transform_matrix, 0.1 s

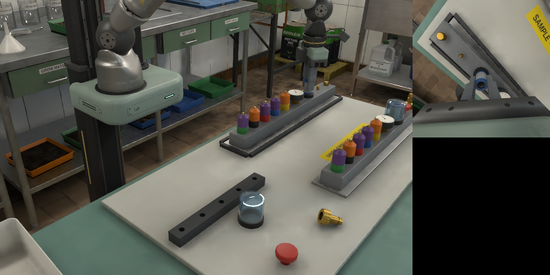R 524 336 94, -1 0 -100, 79 -61 0, 23. Camera 1079 -722 542, -59 65 -48, 74 68 0
matrix: 0.610 0.792 -0.005 0.524 0.792 -0.610 -0.004 0.336 -0.006 -0.002 -1.000 0.094; gripper: 0.023

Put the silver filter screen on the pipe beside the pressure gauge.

gripper: 0.063
